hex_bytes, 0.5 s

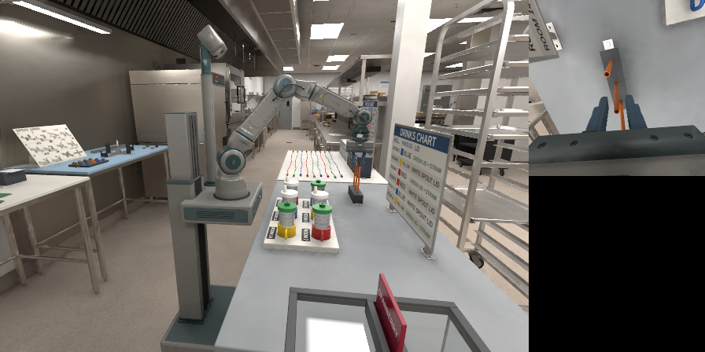R 416 278 1175, -1 100 0, -96 0 28, 26. Base. Camera 422, 0 26 97, 100 0 0

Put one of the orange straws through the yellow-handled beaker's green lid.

7FE7FE8217FF80181AF0C800800800
